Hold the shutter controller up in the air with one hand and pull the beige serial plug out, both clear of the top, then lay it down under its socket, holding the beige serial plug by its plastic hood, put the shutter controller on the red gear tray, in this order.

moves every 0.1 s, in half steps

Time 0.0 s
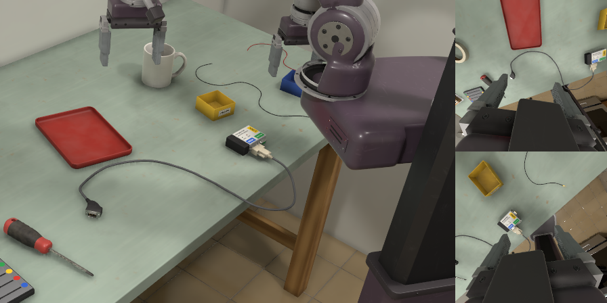C534 R567702634499600500594501533094e604590611 L478681582500600500594500534094e522572564

R502498499500500500460 L504498498500500500480
R501500493503498501460 L515508505502506499500
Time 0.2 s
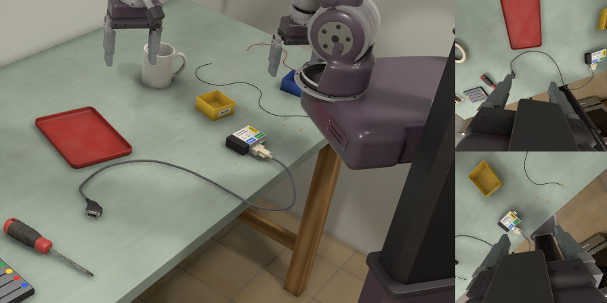C534 R567702634499600500594501534080e604591611 L478682582500600500594500533074e521572564

R500502485503492503460 L534526514504516500500
R499504477507486506481 L553542524506524500500
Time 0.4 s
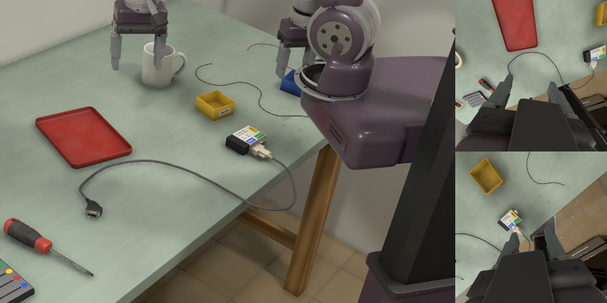C534 R567703632498600502593501537045e604590610 L482685584500600502596499526074e522573565

R497508471509484507500 L566550529508530499500
R495510465509482507500 L571556532510534498500
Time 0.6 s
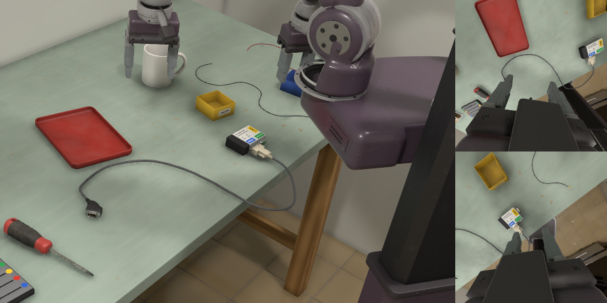C534 R566704629495600505590502543045e604589607 L490692588501600505599498515074e522574568

R494508464509480507500 L571558532510534498500
R495508465511480506500 L572558533510534498500
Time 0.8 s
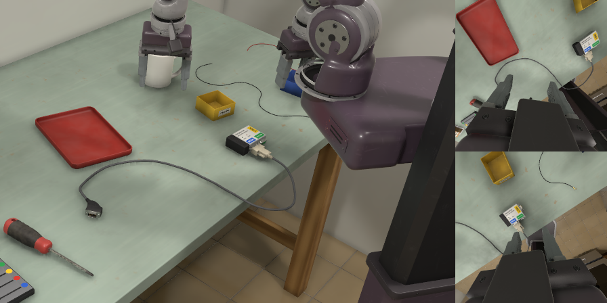C534 R565705625492599509587503550045e603589604 L497698591503600507600497502074e522577571

R496508465511480506500 L574556533511534500500
R496508465510480509500 L574556533513534499500
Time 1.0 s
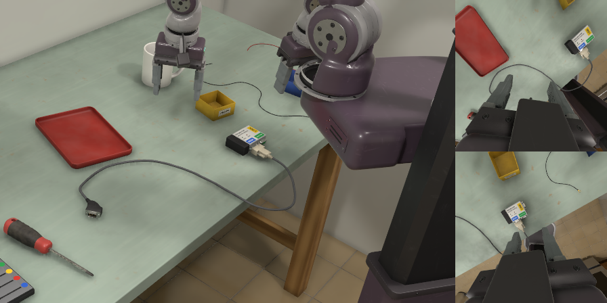C534 R564706621489599512583502556045e602589601 L505705595504599510599497489074e522581575

R495508465510482509500 L572556533512534497500
R494508464509482507500 L572556533510534498500
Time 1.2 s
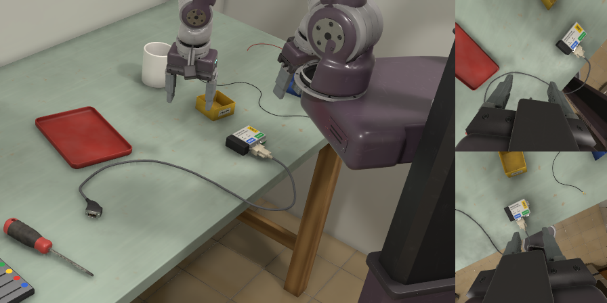C534 R563707618485598515579502562045e602589598 L512711599507599513597497476074e524586578

R494508464509480507500 L572556533510534498500
R496508465509480507500 L574556533512534497500
